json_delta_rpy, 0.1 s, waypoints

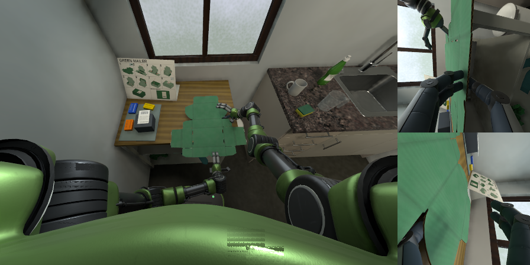R 700 -123 70, 33 91 -24, 8 22 97, 99, tips 0 -59 145, 12 57 147, -12 57 147. L 388 -92 7, 97 5 -24, -24 -1 -97, 0, tips 0 8 145, 12 -7 146, -12 -6 146. Base. Camera 98 2 864, 47 2 -88, 4 -100 0

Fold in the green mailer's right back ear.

{"right": {"position": {"x": 0.0, "y": 0.1, "z": 0.2}, "rotation": {"roll": -0.1, "pitch": 0.0, "yaw": 0.0}, "thumb": {"thumb_x": 0.0, "thumb_y": 0.1, "thumb_z": 0.9}, "index": {"index_x": 0.0, "index_y": 0.3, "index_z": 0.0}, "middle": {"middle_x": 0.0, "middle_y": 0.4, "middle_z": -0.1}}, "left": {"position": {"x": 0.4, "y": 0.1, "z": 0.9}, "rotation": {"roll": -0.7, "pitch": 0.3, "yaw": -0.1}, "thumb": {"thumb_x": 0.0, "thumb_y": 0.6, "thumb_z": -0.3}, "index": {"index_x": 0.0, "index_y": -0.9, "index_z": -0.1}, "middle": {"middle_x": 0.0, "middle_y": -0.8, "middle_z": -0.1}}, "base": {"forward": 0.2, "left": 0.0, "turn_left": 0.0}}
